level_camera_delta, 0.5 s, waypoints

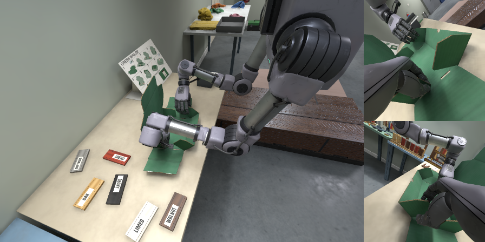R -13 646 772, 13 97 -19, -28 -15 -95, 34, tips 15 22 124, 23 71 125, 5 71 125, -13 72 122, -33 72 109. L -136 693 560, -9 99 6, -26 3 -97, 0, tips 17 -41 124, 21 -54 125, 5 -51 124, -11 -50 120, -30 -55 108. Base. Camera 714, -5 68 73, 100 7 0

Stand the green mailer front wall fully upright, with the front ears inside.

R481499504499493503487t500506500i500493500m500492500r501490500l502491500 L502504499500500498500t505465481i499518491m500513493r500502499l499500500 B500500500
